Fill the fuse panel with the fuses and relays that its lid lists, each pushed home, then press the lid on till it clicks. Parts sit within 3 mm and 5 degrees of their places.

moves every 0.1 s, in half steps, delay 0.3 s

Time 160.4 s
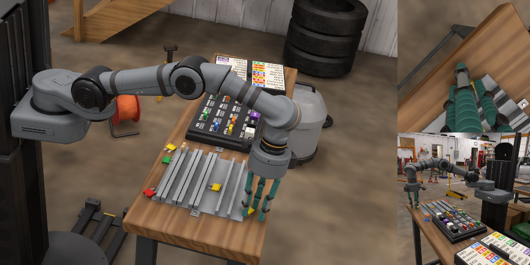C533 R563723508493600494477492403035e513642533

R499482504498502501500
R497464518496508499500
R488456552487522498500e481446539
R479456584477536499500
R473464604470544499500
R473476611469548495500
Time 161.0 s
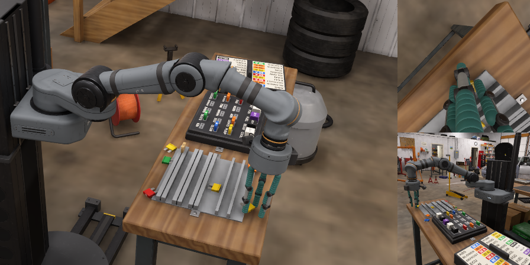C533 R562720509493599492474491404035e512639534

R474482613469548493500
R471484611470548490500
R472484613469546486500
R474486613468546485500
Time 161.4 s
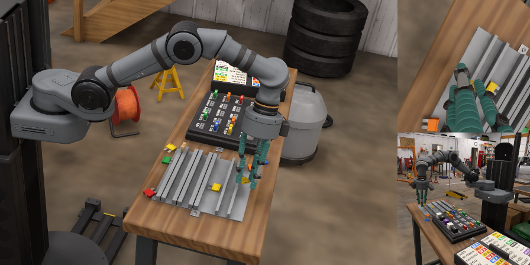C533 R558712527491597477450476417035e507625552

R473490611468546483500
R474496606468542483500
R480506585474532483500
R485516561481524487500
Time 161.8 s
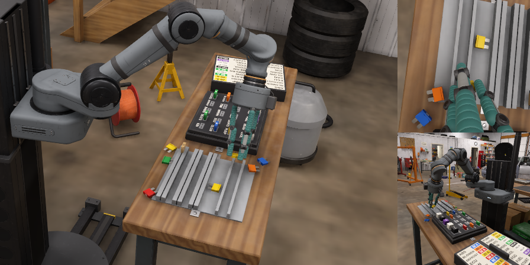C533 R551708554489589456420465451035e506622573

R492524530491514492500
R498524509
R502516506
R502504512
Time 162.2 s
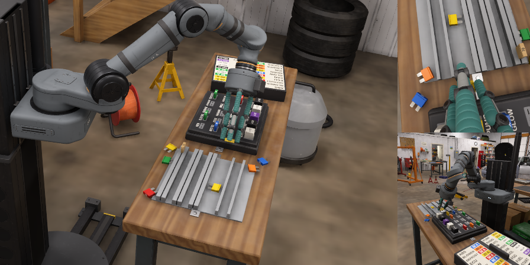C533 R547709573486580442407469480035e508627592

R502492514504500501500
R504484513510500499500
R505482517511498497500
R506484521511498497500
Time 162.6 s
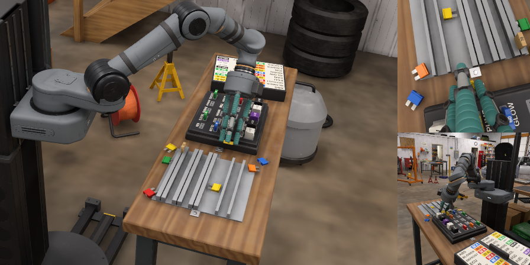C533 R547712575486580441406470482035e509629594

R505490524511500497500
R505490524512500498500e493496490
R503478516
R502462512506494500490
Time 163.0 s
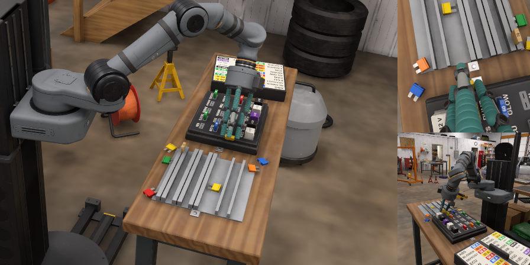C533 R548709578487584447406472479035e508627593

R508452533511470501500
R513452557516444504500
R516470573516428504500
R516492581515420502500
